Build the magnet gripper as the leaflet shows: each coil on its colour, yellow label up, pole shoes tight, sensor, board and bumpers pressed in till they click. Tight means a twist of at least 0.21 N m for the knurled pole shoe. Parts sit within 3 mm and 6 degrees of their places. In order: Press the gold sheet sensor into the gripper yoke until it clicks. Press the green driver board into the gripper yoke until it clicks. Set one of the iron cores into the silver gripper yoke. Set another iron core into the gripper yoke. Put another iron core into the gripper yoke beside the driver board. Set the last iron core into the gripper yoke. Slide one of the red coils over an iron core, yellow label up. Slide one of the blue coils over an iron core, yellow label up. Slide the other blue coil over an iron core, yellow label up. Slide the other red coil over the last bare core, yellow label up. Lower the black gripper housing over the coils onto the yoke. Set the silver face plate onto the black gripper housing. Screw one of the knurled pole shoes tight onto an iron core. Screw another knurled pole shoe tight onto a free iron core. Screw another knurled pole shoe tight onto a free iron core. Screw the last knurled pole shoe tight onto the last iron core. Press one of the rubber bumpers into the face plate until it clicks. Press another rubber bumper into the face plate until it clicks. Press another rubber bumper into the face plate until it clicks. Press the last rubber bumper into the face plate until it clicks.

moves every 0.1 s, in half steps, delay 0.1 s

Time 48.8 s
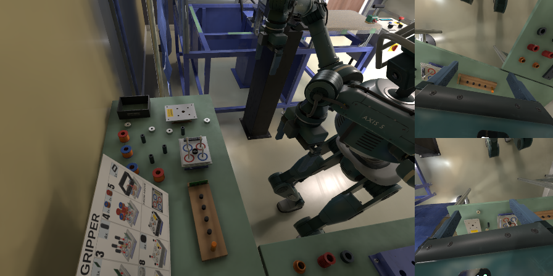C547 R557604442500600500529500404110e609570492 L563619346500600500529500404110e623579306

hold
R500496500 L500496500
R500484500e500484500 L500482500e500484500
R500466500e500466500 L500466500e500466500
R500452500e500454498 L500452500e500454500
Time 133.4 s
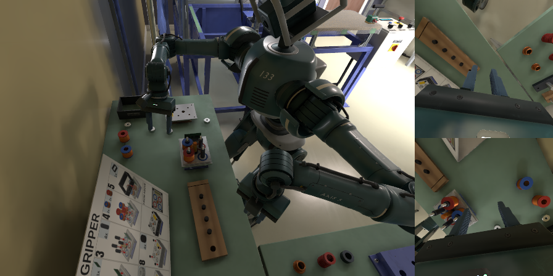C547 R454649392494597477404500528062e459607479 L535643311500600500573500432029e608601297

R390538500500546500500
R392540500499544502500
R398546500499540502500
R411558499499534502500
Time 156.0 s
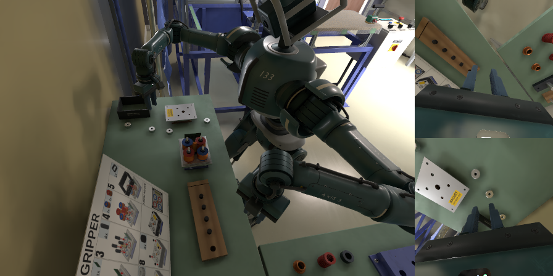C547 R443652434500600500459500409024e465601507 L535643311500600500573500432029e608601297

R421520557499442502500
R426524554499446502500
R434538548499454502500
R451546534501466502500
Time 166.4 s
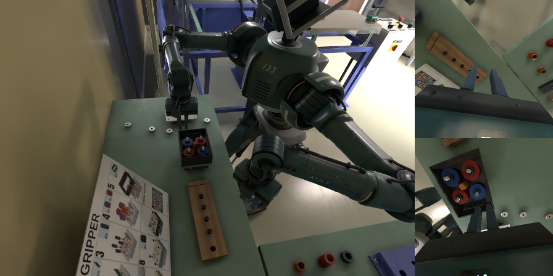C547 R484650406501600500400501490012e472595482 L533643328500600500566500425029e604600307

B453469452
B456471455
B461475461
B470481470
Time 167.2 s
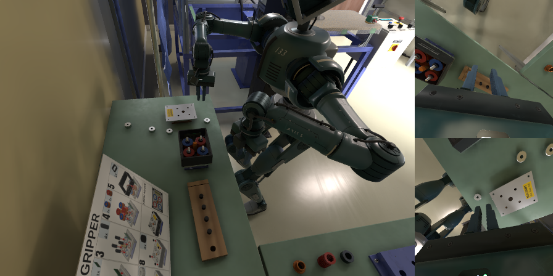C547 R498649444501600500400501507012e499595521 L533643358500600500553500415029e600600326

hold
hold
hold
hold
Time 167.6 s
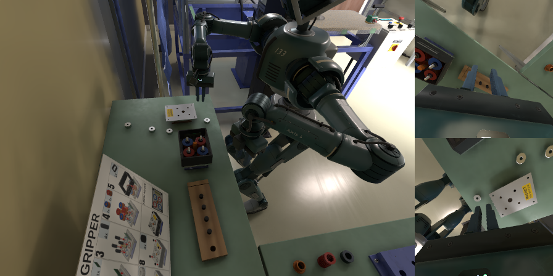C547 R497650444501600500400501507012e498595520 L533643358500600500553500415029e600600326

R502498518500500500518 L492490508496506502500
R503498542 L479480519488516506500
R504496570 L457478541480528509500
R506494586 L438484560474536511500
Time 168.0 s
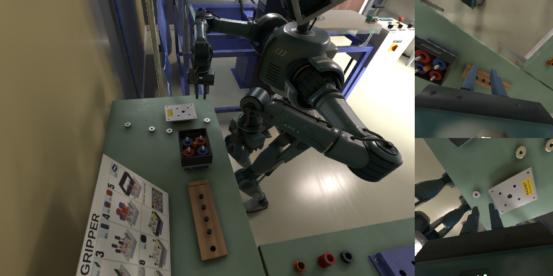C547 R498649449501600500400501507028e499595524 L531641360497600495547497412029e598598326

R507492600 L428492578470544513500
R507492604 L430500586468546515500e379434535
R507492606 L442510595466548515500e375438549
R507494606 L452516599466548515500e374448561
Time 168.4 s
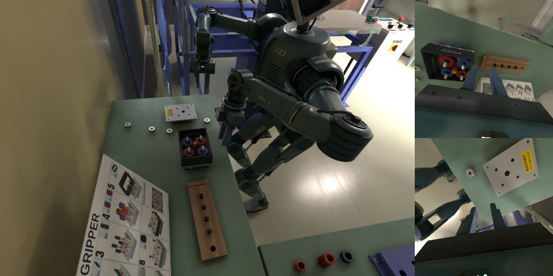C547 R499648470500600499400500507030e503596543 L516640376483595475520478404029e575585330

R509494606 L461522605468548515500e372460579
R509494606 L469526605468548517500e378468591
R509492606 L475530607468548517500e379478611
R507492606500500500500 L479532608468548515500e387490625
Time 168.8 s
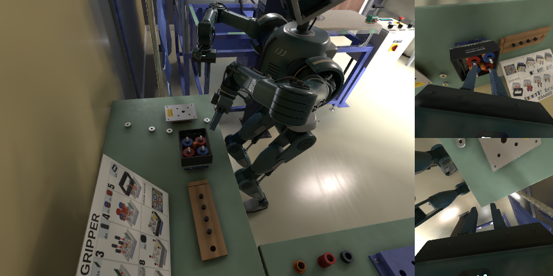C547 R501646492501600500400501507030e515596564 L509644397462584462491455411029e549576346

R507494606 L483534610468548515500e399502637
R507494606 L485534610466548515500e412512646
R507492604 L485532610466548515500e430518648
R507492606502500502500 L483532612466548515500e448524651
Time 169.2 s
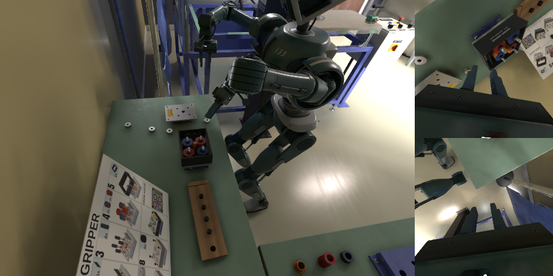C547 R502645517501600499400501507030e538598584 L504652422437566460468430436029e524577382

R507494602 L485534612468548515500e468526647
R506494596 L485534614468548515500e484526644
R504494578 L485534614466548515500
R503496554 L487538610468548515500e503544614
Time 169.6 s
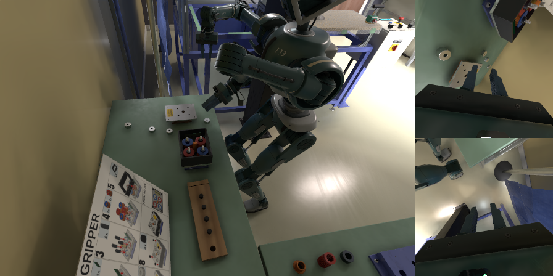C547 R503643537500600500400500507030e555600591 L500659445419549470460414468029e519583412

R501498528 L490552592472542513500e498576572
R500500510 L492562570478532509500e495594538
R500500500 L495558538486518506500e494586510
Re500498500 L500546512496508502500e496564494
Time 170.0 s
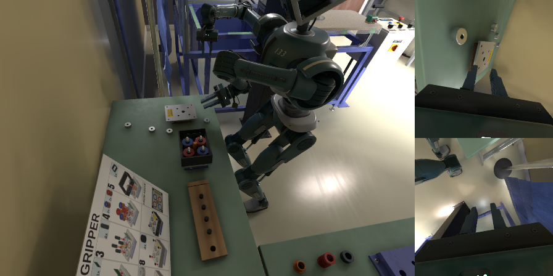C547 R503643540500600500400500507030e558601592 L499669460410540482461408491029e519595423

L500528498500502500500e496538486
Le498514492
hold
hold
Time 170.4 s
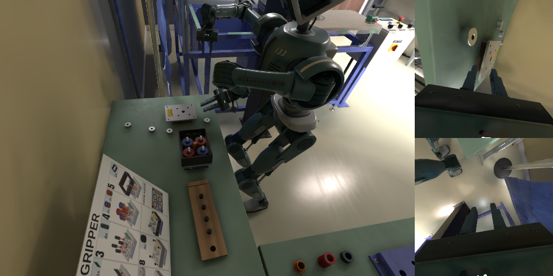C547 R504643540500600500400500507030e558600592 L498674461409539483462408493029e519604422

L500500500
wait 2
L490506498e496514484
L478514495e495526472
L468522493e497536470
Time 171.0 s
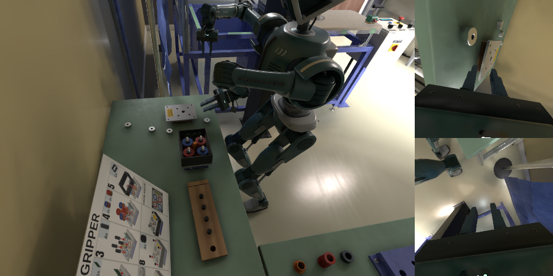C547 R504643540500600500400500507030e558601592 L498674461410539483462408493029e519605421

L462522493e497532466
L458518493500498500500e499534466
L456508493e499526464
L460504493e499520464
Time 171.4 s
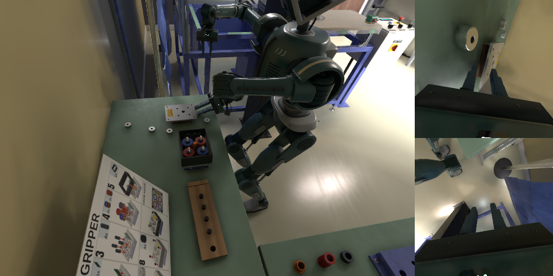C547 R504643540500600500400500507030e558601592 L490678459410539482462408493029e518612414

L466502491e501522468
L480500495e501514480
hold
hold
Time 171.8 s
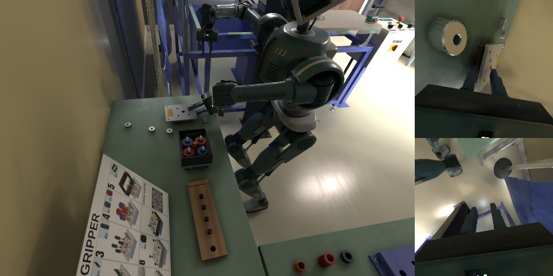C547 R504643540500600500400500507030e558601592 L483679458410539482461408492029e518616408

hold
L504492500498500510471
L506484502495500520500e504516508
L506478502495500524500e506526504
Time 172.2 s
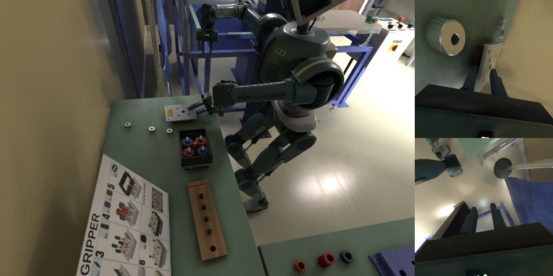C547 R504643540500600500400500507030e558601592 L484678458409537482464407493024e518616408

L502476500495500524500e506526500
L500478498497500520500e506524498
L502484500498500514500e504520494
L500488500e509534480
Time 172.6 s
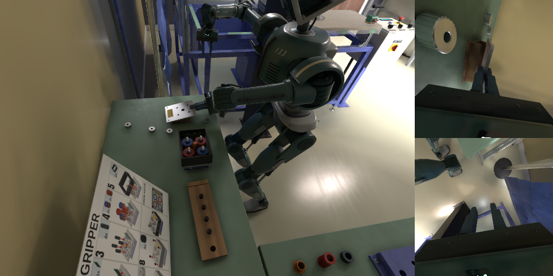C547 R504643540500600500400500507030e558601592 L484673458404521481480402496006e519621409

Le515552464
L500496498500498502500e525570457
L500498498e531572461
Le535570465
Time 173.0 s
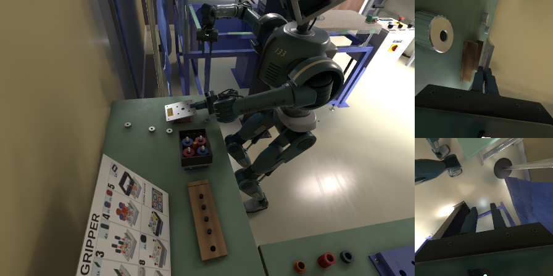C547 R504643540500600500400500507030e558601592 L484672458404518481482402496006e522631403

L500498500e539568469
L500496498e545568473
Le549566479
Le554568485
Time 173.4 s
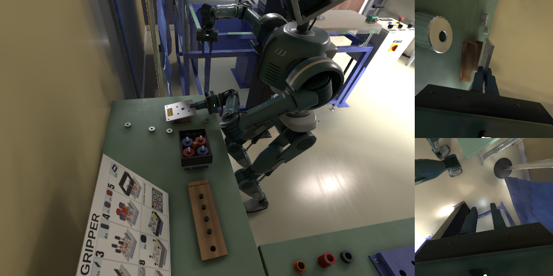C547 R504643540500600500400500507030e558601592 L484672458404518481482402496006e530645396

Le560566492
Le564562496
Le568558502
L500500498e570556508
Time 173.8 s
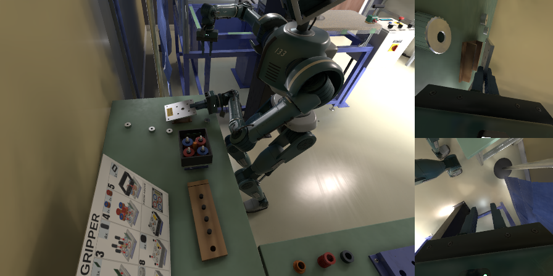C547 R504643540500600500400500507030e558601592 L484672458404518481482402496006e542659394

Le572552514
L502500498498500502500e578550520
R500498490498500500540 L502490500e561536522
R499498468498500500540 L502478500500502502500e532516511
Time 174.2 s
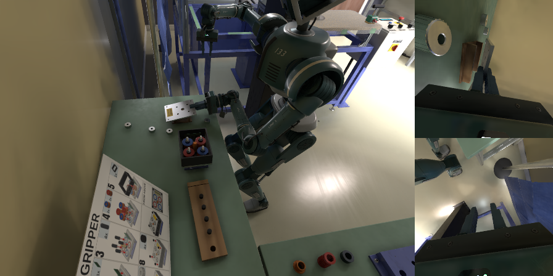C547 R504643540500600500400500507030e558601592 L484672458403518481482402496006e557670397

R496498438496498500540 L502458494500510504500
R494498410494498500540 L511442478500524506500
R495496392492498500540 L521438457500536508500
R495496386492498502537 L532448437500544508500
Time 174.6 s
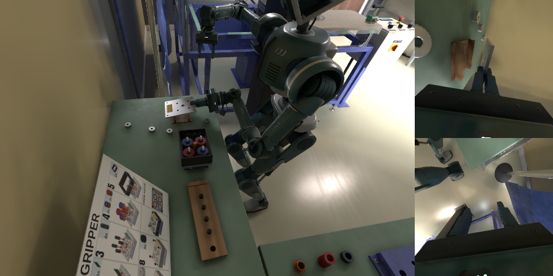C547 R503643526500600497400500506067e544599587 L486663455402516493484401499006e562670386

R493496384492498502500e411484452 L538458425500546508500
R495496384492498500500e411484444 L542464419502546508500
R493494382492498500500e412482434 L546466417502548506500
R493494382490498500500 L546466415502548506500
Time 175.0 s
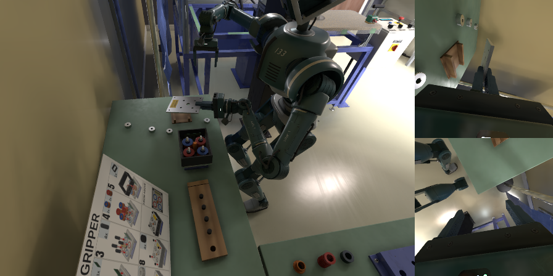C547 R502642502500600491400500504100e525596575 L494654440404512526488401503006e572654350

R495496390490498500500 L544468421502544506500
R496498406492498500500 L540474433502536506500
R494496418494498502500 L536478441502532504500
R496496430494498502500 L531484451502528502500
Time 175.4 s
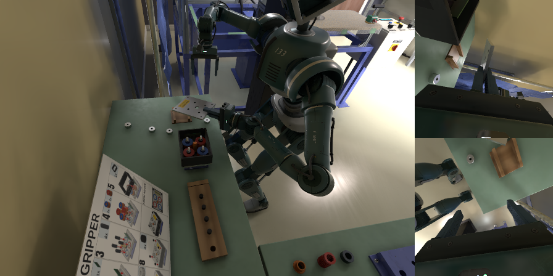C547 R501641480500599486400501503100e512594560 L503648425416508554493400505006e590629331

R497498448 L523492461502522502500
R497500462496500500500 L517496470502514502500e530460489
R497498468 L513498474502512502500e516462490
R497498468496498500500 L511494476502512502500
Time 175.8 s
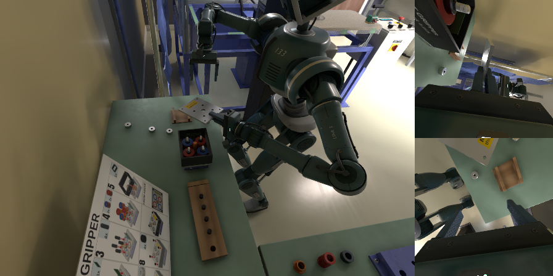C547 R500641470500599484400500502100e508594554 L508647417424507565495400505006e598621328

R499498466 L513496476502512500500
R499498466e487492472 L515492474502512502500
R499498462498500502500e487490470 L519492470502516502500
R497498446496500502500e483492460 L523494459504522502500
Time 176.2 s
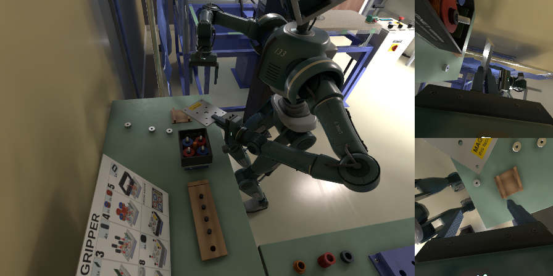C547 R500640463500598482400500501100e506594549 L510645412430506572496400505006e600613327

R496498434494498500500 L529496451504528502500
R496498432494498500500 L533496449504528502500
R497498452 L525498463502520500500
R499498472 L515498478502512500500
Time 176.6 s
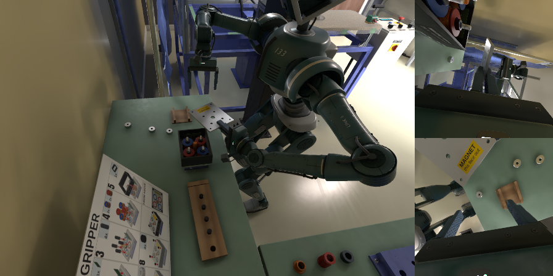C547 R499640451500598479400500500100e502593538 L516645403445504583498400504006e603604326

R498498482498500500500 L508498488502508502500
R498500482 L506498486502506502500
R500500482498500500500 L506498484504506500500
R500498484e500500492 L508498486504506500500e494486500
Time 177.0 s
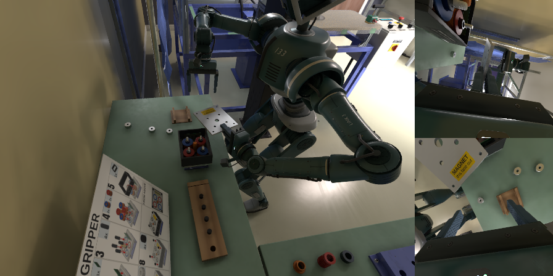C547 R499640446500597478400500500100e501593534 L519645399451504587498400504006e604602326

R498498484 L508498488502506502500e488480500
R498498482498498500500 L510498488502508502500e488478498
R498500482 L510496486502510502500e486484500
R498500482 L508498486502508500500e490490500
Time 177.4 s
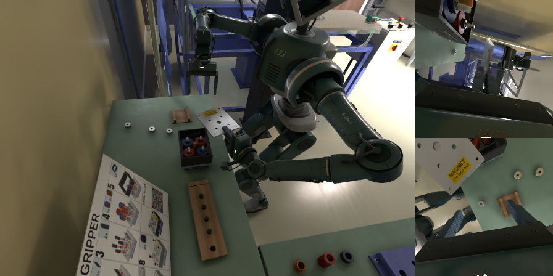C547 R499639441500597476400500499100e500593530 L521644396456503590499400503006e602598326

R500500484 L506498486502506500500e492490500
R500496482 L508496486502506502500e492488500
R500502484498500500500 L508500486502508502500e490496500
R497500464496500500500 L515502474504514500500e482488500
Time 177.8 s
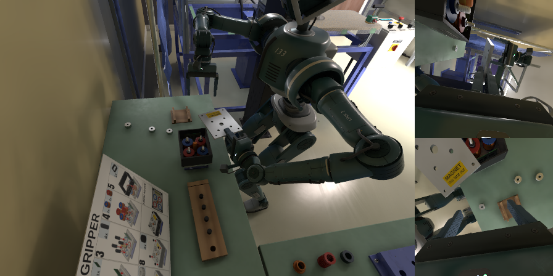C547 R499639438500597476400500499100e499593527 L522644393460502592499400502006e600596326

R496496436494500500500 L527504457504522500500e466476501
R496496412494498500500 L533508447504528502500e456474501
R495496398494498502500 L525518463504524502500e452490501
R493496388492498502500 L514526482504518500500e446498503
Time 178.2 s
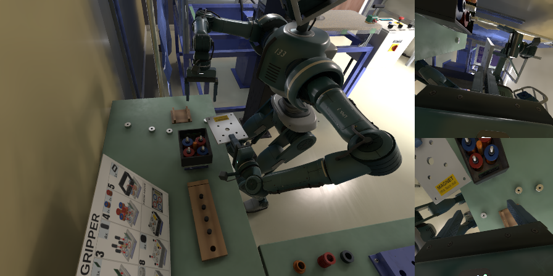C547 R498639426501596473400501499100e499593517 L527645386473501596500400501006e594592326

R493496388490498500500 L506520496504510500500e466502501
R493494392490498500500
R494494410492498502500
R498498432
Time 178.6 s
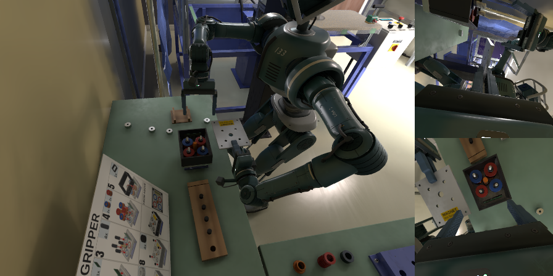C547 R497638404502595468400501497100e501593497 L529649383482499598500400499006e587593327

R497498464496500502500
R498498488
hold
R500500500
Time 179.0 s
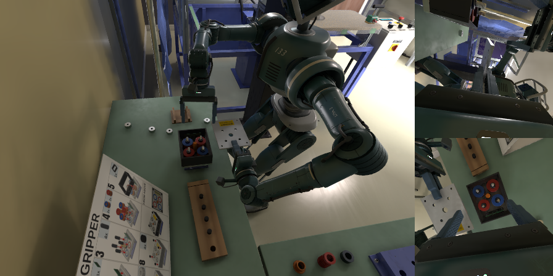C547 R497638394501594466400500496100e504593489 L529649383482499598500400499006e587593327

hold
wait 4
L500496500
L500496498
hold
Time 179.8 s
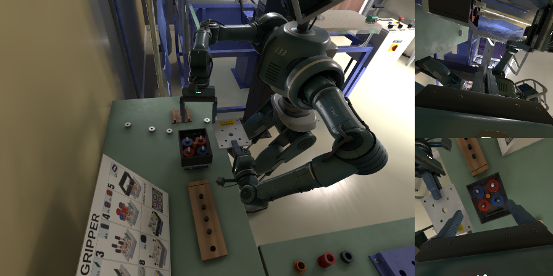C547 R497638394501594466400500497100e504594489 L529649383482499598500400499006e587593327

hold
hold
L496486490500492500500e508484502
L489474478502482500500e520470503
L479460459506468502500e518458506
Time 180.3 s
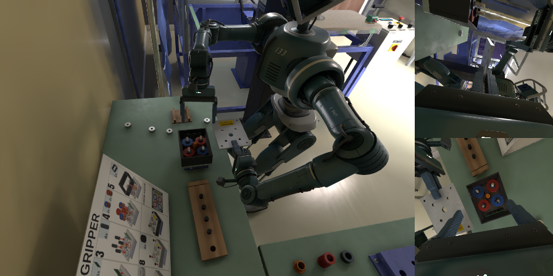C547 R497638394501594466400500497100e504594489 L528648382480500598500400500006e588591327

L471458447514460504500e518462506
L467472459518468502500e524502499
L468488481520482501500
L470500493522490501500
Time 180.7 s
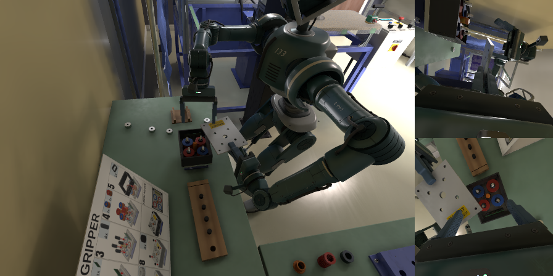C547 R497638394501594465400500497100e504594489 L522641373456491589502400491006e593589327

L470502495520492503500e512560492
L470500493518492502500e492540496
L468500499514498502500e462514499
L470502507510506502500e432498504
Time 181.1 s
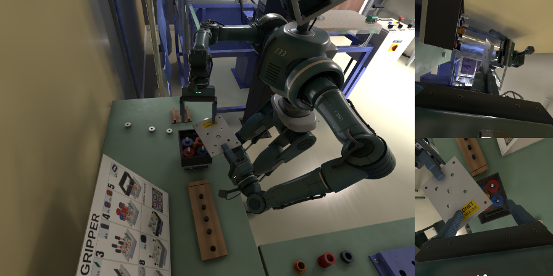C547 R497637394501594465400500497099e504594489 L516642372453481586503402480006e591597326

L470506515510512500500e404480514
L470508519508514500500e365464533
L474504515504510502500e369458543
L486500508e425474530
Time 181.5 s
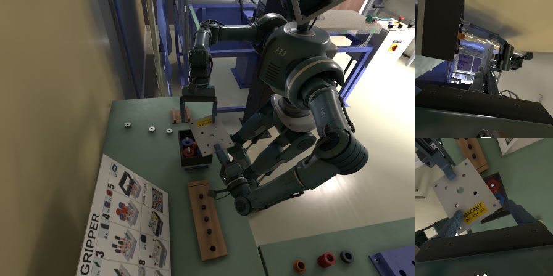C547 R497638394501594466400500496100e504594489 L511644374459477588501403475006e573593329

R500500500500500500500
hold
hold
hold
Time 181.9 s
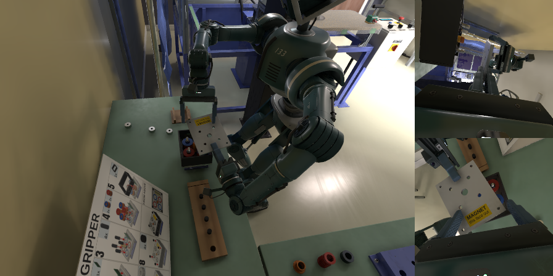C547 R497638394501594466400500496100e504594489 L509644375460477589502403475006e564590333

L514502500494506502500
L528508499486514502500
L542514499478522501500
L552518499472526501500
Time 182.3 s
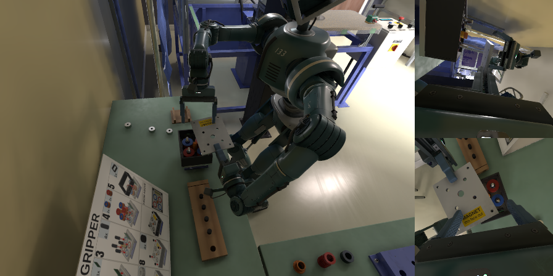C547 R497638394501594466400500496100e504594489 L512645375466483593501402483006e564588333

L548516499474526501500
L538512499482520502500
L520506499492510502500
hold
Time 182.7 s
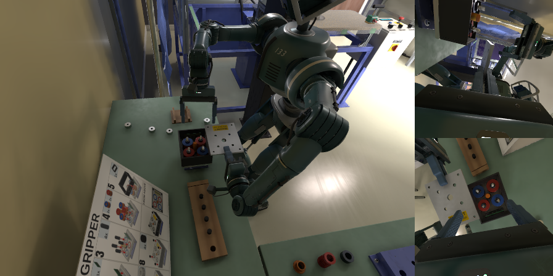C547 R497638394501594466400500496100e504594489 L521648375482500598500400500006e564583335

hold
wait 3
R500498500
Re500504500 Le502500502
Re502508500 L500496500e506500502
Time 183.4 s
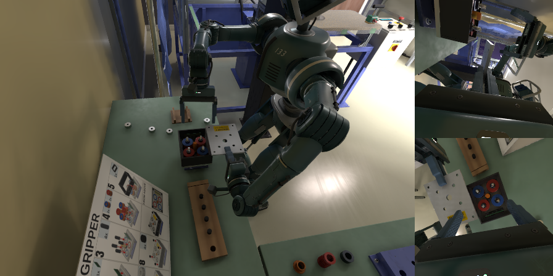C547 R497638394501594466400500497100e504594489 L521649375482500598500400500006e564583335

Re502510498 Le510502502
Re502512498 Le512504502
R500496500e504514498 Le512506504
Re504516496 Le514508504
